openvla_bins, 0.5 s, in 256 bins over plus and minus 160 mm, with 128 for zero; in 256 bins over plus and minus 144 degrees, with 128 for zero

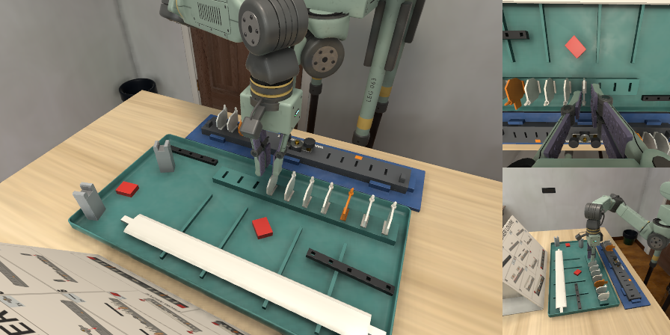R 34 -7 571, 3 73 68, -90 -28 34, 15. Base. Camera 468, -2 -74 -67

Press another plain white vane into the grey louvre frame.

130 134 128 128 128 128 32 128 128 128
